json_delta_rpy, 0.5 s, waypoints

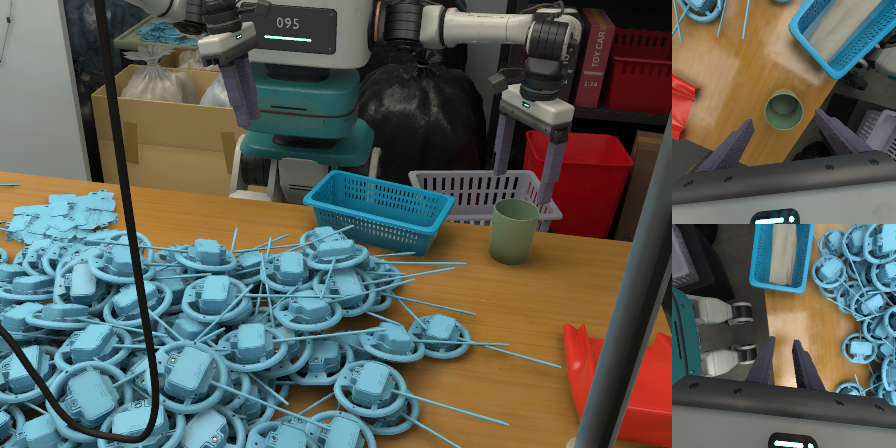R 358 -30 205, 7 25 -97, 97 -25 0, 30. L 419 491 156, 0 0 -100, -79 -61 1, 108. Camera 1611 334 749, -85 -13 -52, -17 99 3

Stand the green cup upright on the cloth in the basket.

{"right": {"position": {"x": 0.0, "y": 0.0, "z": 0.3}, "rotation": {"roll": -0.1, "pitch": 0.0, "yaw": 0.0}}, "left": {"position": {"x": -0.1, "y": -1.0, "z": -86.6}, "rotation": {"roll": -0.1, "pitch": -0.2, "yaw": 0.0}}}
